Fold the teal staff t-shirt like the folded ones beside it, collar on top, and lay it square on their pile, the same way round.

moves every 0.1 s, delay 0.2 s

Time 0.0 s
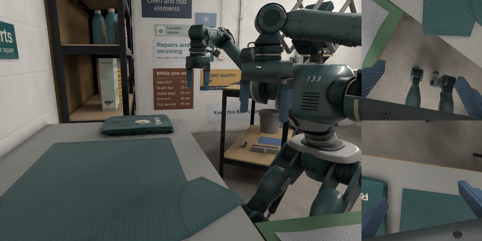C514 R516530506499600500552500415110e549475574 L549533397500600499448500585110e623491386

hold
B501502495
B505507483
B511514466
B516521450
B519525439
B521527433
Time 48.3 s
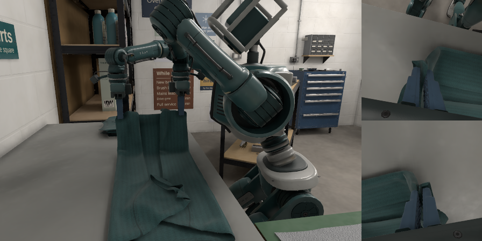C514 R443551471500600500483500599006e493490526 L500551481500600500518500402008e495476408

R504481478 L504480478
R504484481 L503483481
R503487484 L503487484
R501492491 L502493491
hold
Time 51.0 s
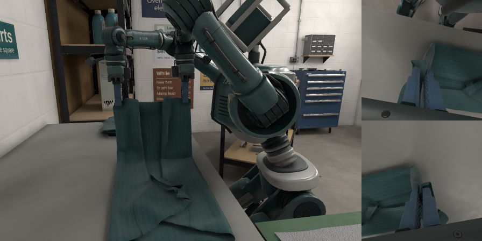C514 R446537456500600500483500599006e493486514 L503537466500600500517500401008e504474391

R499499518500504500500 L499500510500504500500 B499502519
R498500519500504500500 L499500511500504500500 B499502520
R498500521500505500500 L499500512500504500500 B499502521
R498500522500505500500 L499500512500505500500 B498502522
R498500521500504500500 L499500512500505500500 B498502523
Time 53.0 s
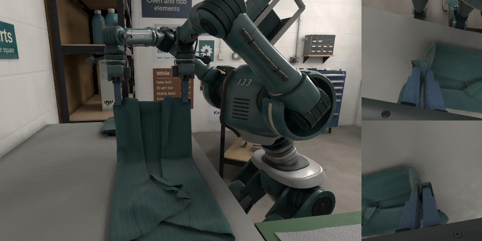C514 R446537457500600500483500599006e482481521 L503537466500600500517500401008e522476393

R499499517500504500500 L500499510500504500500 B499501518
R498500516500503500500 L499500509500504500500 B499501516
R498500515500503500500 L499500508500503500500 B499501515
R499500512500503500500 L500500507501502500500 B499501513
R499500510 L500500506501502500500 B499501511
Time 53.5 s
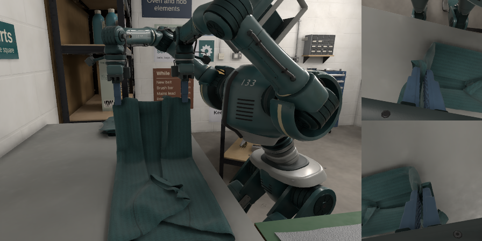C514 R446537457500600500483500599006e481480522 L503537466500600500516500401008e526477394

R499500510500502500500 L499500506500502500500 B499501510
R499500509500502500500 L499500505500502500500 B499501509
R499500506 L500500503500502500500 B500501507
R499500504500501500500 L500500502 B500500505
R499500503 L500500502
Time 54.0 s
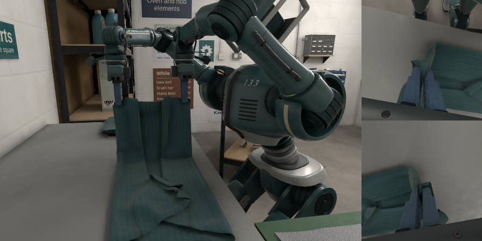C514 R446537457500600500483500599006e479481523 L503537466500600500517500401008e529478395

B500500501
hold
hold
hold
hold
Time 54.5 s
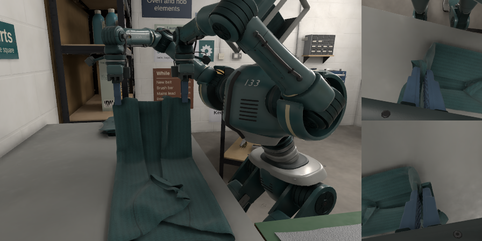C514 R446537457500600500483500599006e479481523 L503537466500600500517500401008e529478395

hold
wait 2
R502495493 L501495493
R503490485 L503490487
R504487481 L504487482
R504487482 L504487482
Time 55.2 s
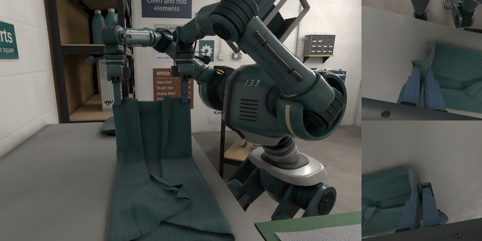C514 R446537456500600499483501599006e479481522 L503537465500600500517500401008e529478394

R504486481 L504486480
R504485478 L504485478
R505485476 L504484476
R505485474 L505484475
R505485472 L505485472
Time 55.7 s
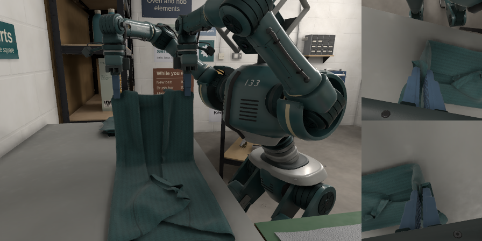C514 R448529445500600500483500599006e480478512 L505529455500600500517500401008e534475384

R506485470 L506486470
R506490468 L506490468500500500500
R507496465499500501500 L507495466501500500500
R507506464497500501500e504502473 L507505464502500501500
R506514465496500501500 L507513464503500501500
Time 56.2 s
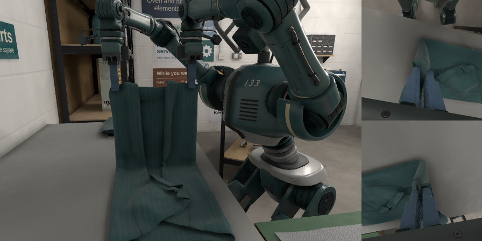C514 R451522430500600500483500599006e481477497 L509522440500600500517500401008e541475371

R506518465495500502500 L506519465504500500500
R507520465495500502500 L506521465504500500500
R507522465495500501500 L507522465503500500500
R507523465495500501500 L507522466503500501500e524521468
R506524466496500502500 L506523467503500501500e525522471
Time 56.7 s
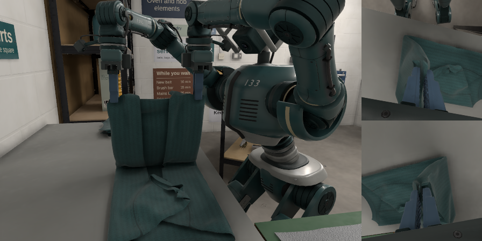C514 R455528411498600493483506598006e482480484 L512528421499600507517507402008e550484351

R507524467496500502500 L507525466503500500500e526525472
R507525468496500501500 L506525467504500500500
R506525469496501501500 L506525469504500500500
R506526470496501501500 L506526470503500501500
R506526470496500502500 L506526470502500501500
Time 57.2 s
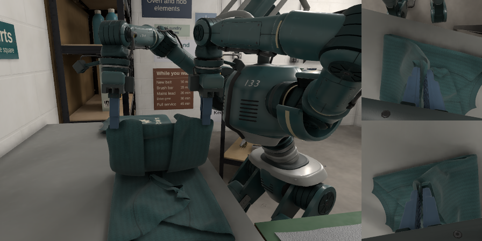C514 R459541393495599486483513598006e483487471 L516541402498599514517514402008e563497336

R505525472496500502500 L506525472502500500500
R505525473496500501500 L505526474503500500500
R505526475496500501500 L505526475503500501500
R505526476497500501500 L505525476502500501500
R505524478497501501500 L505524478502500500500
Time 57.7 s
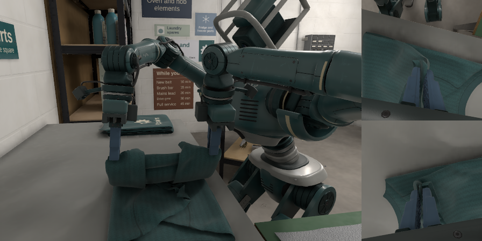C514 R462555377493598480483519597006e485496460 L519555387497598519517519403008e578511328

R504523480497501501500 L504524480502500500500
R503523482497500501500e502521488 L503523482
R503522484e502524488 L503522484501500500500
R503521486498500500500e502523490 L503521486502500501500
R503520488498500501500 L503521488
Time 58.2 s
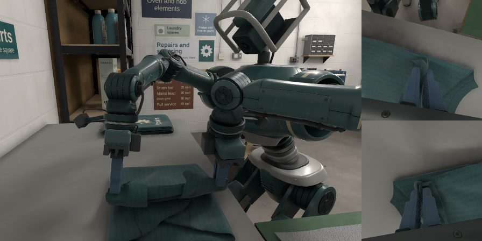C514 R464569365491596475483524596006e488510450 L521569375496597523517523404008e590521325

R502519491 L502519491
R501517493 L501516493
R500510496499501500500 L500509496501500500500
L500503499
hold
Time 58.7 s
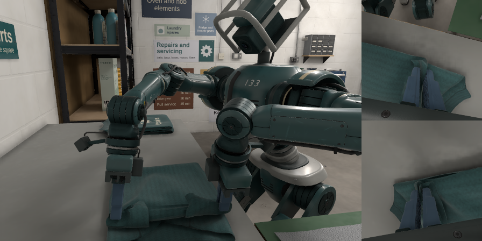C514 R465579360491596473483525595006e490517446 L523579370496597525517525405008e594524325

hold
hold
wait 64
R500500499500499500540 L500500500500500500540
R500500499500499500540 L500500500500500500540
R501501500500500500537 L500500500500500500540
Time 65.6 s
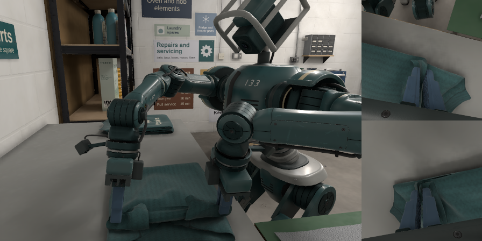C514 R465579360491596472484526595006e490517446 L522579370495597526517526405008e594525325

L500500500500500500540
L500500500500500500537
hold
hold
hold
